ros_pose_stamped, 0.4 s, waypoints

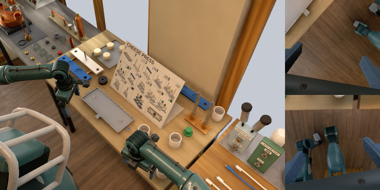R 332 -172 232, 0 0 -100, -5 -100 0, 110. L 417 218 284, 0 0 -100, -95 -31 0, 110. Base. Camera -18 -398 1213, 53 32 -78, 51 -86 0
right_pose: {position: {x: 0.3321, y: -0.1722, z: 0.2321}, orientation: {x: 1.000, y: -0.023, z: -0.002, w: 0.001}}
right_gripper: {position: 0.1100}
left_pose: {position: {x: 0.4170, y: 0.2180, z: 0.2841}, orientation: {x: 0.808, y: -0.589, z: -0.002, w: 0.000}}
left_gripper: {position: 0.1100}
base: {forward: 0.0000, left: 0.0000, turn_left: 0.000}

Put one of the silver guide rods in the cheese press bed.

right_pose: {position: {x: 0.3333, y: -0.1718, z: 0.2319}, orientation: {x: 1.000, y: -0.022, z: -0.006, w: 0.004}}
left_pose: {position: {x: 0.4184, y: 0.2183, z: 0.2834}, orientation: {x: 0.807, y: -0.590, z: -0.002, w: 0.001}}
base: {forward: 0.1100, left: 0.0101, turn_left: 0.227}
